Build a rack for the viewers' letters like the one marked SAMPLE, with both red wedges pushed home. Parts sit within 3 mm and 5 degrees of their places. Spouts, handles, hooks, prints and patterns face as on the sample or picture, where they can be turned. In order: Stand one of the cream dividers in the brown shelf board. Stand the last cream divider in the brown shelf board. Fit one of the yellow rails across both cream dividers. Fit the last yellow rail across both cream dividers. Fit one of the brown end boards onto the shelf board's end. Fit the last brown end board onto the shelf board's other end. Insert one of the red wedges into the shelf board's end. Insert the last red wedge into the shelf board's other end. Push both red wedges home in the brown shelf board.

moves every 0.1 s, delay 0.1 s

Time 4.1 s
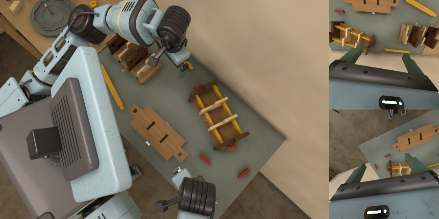C576 R516685238501600501440500580110e495637163 L504683339499600500440500580110e439661361

R507501492502503499500
R509501488502504498500
R512502484503505498500
R514504482503506498500
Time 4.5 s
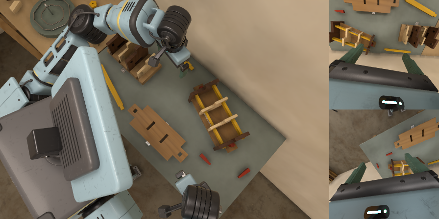C576 R519686234503600503444499583110e495640159 L504683339499600500440500580110e439661361

R516506480504506497500e498520480
R518508478505507497500e498524478
R518511478505507497500
R519514479505507497500
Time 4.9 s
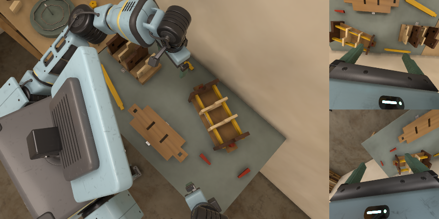C576 R528689224508599511454494588110e495653148 L504683339499600500440500580110e439661361

R519518482505506498500
R518521486505505498500
R517523492505504498500e512542490
R517523498504503498500e515541495 L500500500
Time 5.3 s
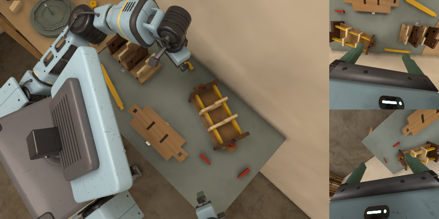C576 R536698217512598518461488591110e499670141 L504683339499600500440500580110e439661361

R516523504504501497500e518541501
R515523511503500497500e521541505
R514521518503499496500e526537513
R512519525502497495500e527536517
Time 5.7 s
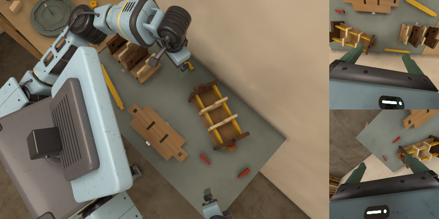C576 R542706220516596523461485591110e505684142 L504683339499600500440500580110e439661361

R510514530502496494500e528529522
R508511533501496494500e527524525
R506506535500495493500e527517529
R504503535500494492500e524512529
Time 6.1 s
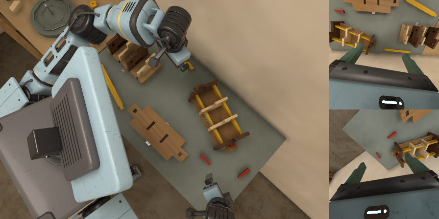C576 R546712233522594526455486588110e517697151 L504683339499600500440499580110e439661361

R503500534500494492500e521507528
R501497533500495491500e520504529
R500495531500496491500e517499527
R498495528499496492500e515498525
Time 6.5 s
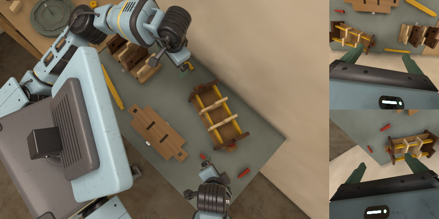C576 R547712248531591528447492584110e527700164 L504683339499600500440499580110e439661361

R498494524499496493500e512497522
R498495519500496494500e509498519
R498495514500497495500e506496513
R498497509500498497500e504497509
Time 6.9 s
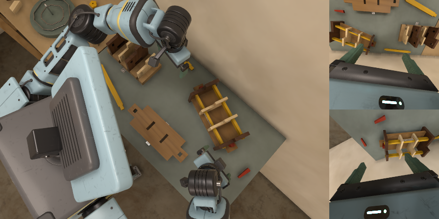C576 R546710257539587529441499581110e532699174 L504683339499600500440500580110e439661361

R499497505500499498500e502497505
hold
hold
hold
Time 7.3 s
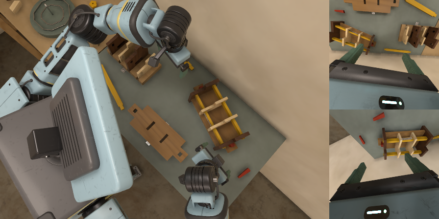C576 R545709259540587530440500580110e534698177 L504683339499600500440500580110e439661361

R500500500 L497508505500499500488e495502507
L493518511500499500460e486500515
L488529518500498500461e478500522
L485537522500497500460e472500525
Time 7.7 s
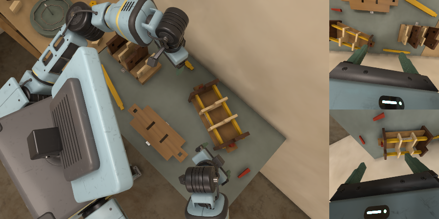C576 R546709259540587530440500580110e533698177 L502688342499600500439499580082e436662364

L483543525499497500465e475510527
L483541525499497500476e476516526
L483544525500497500500
L483545526500496500500
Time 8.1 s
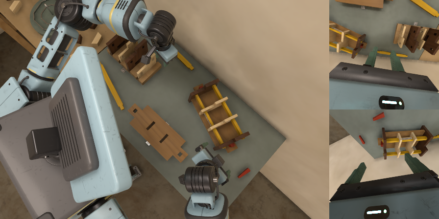C576 R545709259540587530440500580110e533698177 L494709354499600500435500576036e422668378

L483542525500496500500
L483544526500497501500
L483544526500497500500
L483544526500497500500e477520514
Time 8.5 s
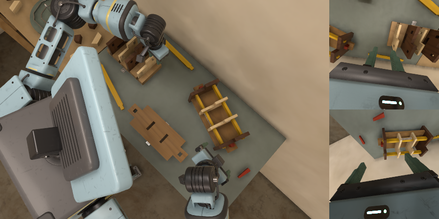C576 R545709259540587530440500580110e533698177 L487728365499600500431500573036e413678386

L483543525500497500500e480517511
L485538522500497500500
L488530517500497500500
L492521512
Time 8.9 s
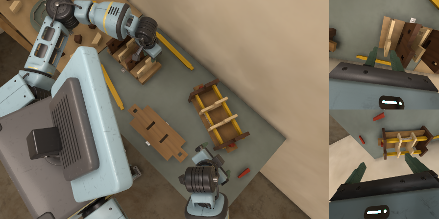C576 R545709259540587530440500580110e533698177 L480743374499600500429499570036e406684389

L496510506
hold
L500500500
hold
L500502500
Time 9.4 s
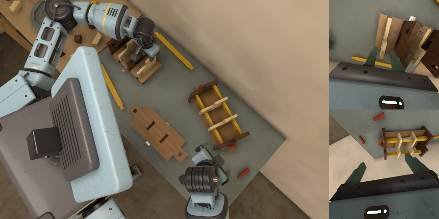C576 R545709259540587530440500580110e533698177 L479747376499600500428499569036e404687390

L500509500
L500516500
L500521500501500501500
L500523500
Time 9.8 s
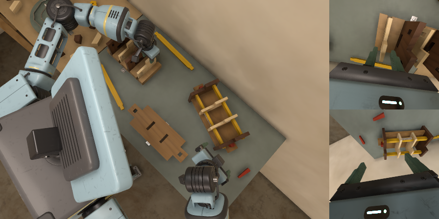C576 R545709259540587530440500580110e533698177 L479751376499600500428499569036e404688390

L501520499
L501514500
L500507500
hold
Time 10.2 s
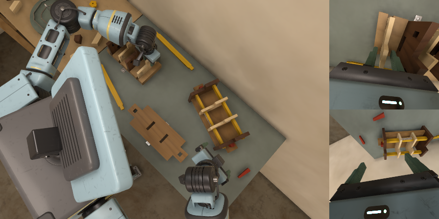C576 R545709259540587530440500580110e533698177 L479759376498600501428498569036e405692390

hold
L500500500500499500464
hold
L500500500500500500500
hold
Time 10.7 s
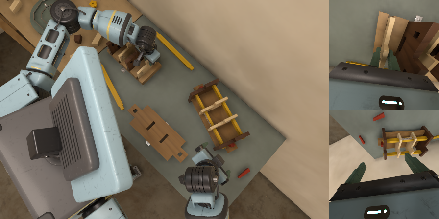C576 R545709259540587530440500580110e533698177 L479759376498600501427498569014e405692390

hold
hold
L500495500
L500485500
L500473497
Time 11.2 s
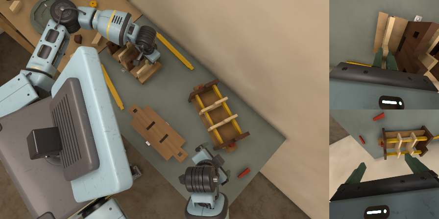C576 R545709259540587530440500580110e533698177 L479756376498600501428498569012e405691390

L500464493
L501464481e504480497
L503471464
L503481452
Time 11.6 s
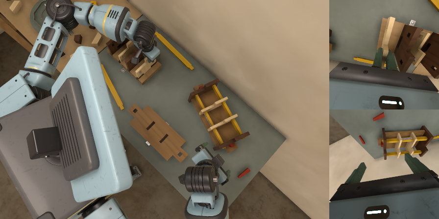C576 R545709259540587530440500580110e533698177 L480742367498600501428498569012e407684389

L504488448
L504492447
L504495446499500500500e526492487
L504497446e527491485
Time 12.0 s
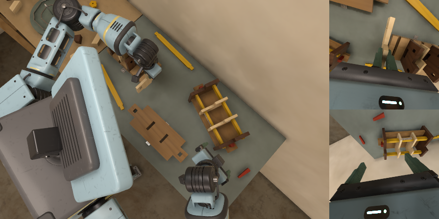C576 R545709259540587530440500580110e533698177 L481739348498600501428498569012e414682386

L503498446
L504500446
L504502446
L504507448
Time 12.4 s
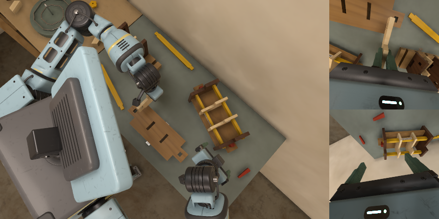C576 R545709259540587530440500580110e533698177 L483738321499600501428498569012e430679376

L503511450
L503512459
L502512471e518501482
L501509484e510501490
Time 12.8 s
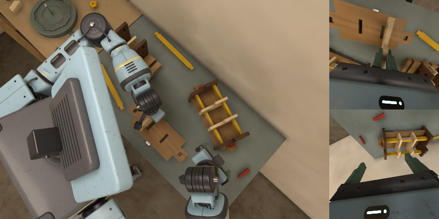C576 R545709259540587530440500580110e533698177 L485743304499600501428498569012e442680366

L500504494
hold
hold
hold
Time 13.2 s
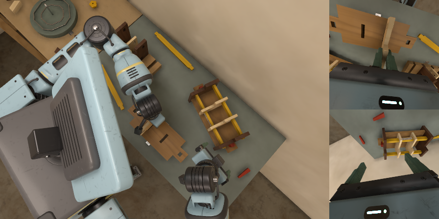C576 R545709259540587530440500580110e534698177 L485744302499600500428499569012e443680365

L501503500
L502507500500500499500
L502508500
L501508500
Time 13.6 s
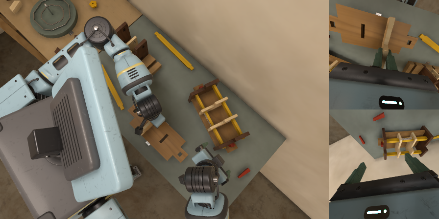C576 R545709259540587530440500580110e534698177 L485747302500600501428499569012e443682365

L500508500
L500508500
L500505500
hold
